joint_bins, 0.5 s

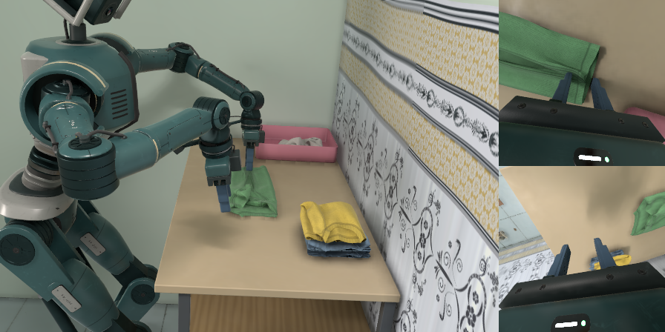R joints 82 73 -77 128 -92 81 -121, 384 -250 153, 18 17 -97, 4 98 18, 46. L joints 87 57 -106 93 94 -67 34, 476 292 21, 0 -14 -99, 0 99 -14, 37. Torso joints 342. Base. Camera 343 -1298 646, 8 93 -37, 100 -6 6

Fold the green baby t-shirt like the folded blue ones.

128 128 128 128 128 128 128 106 125 127 128 127 126 130 129 72 128 128 128 128
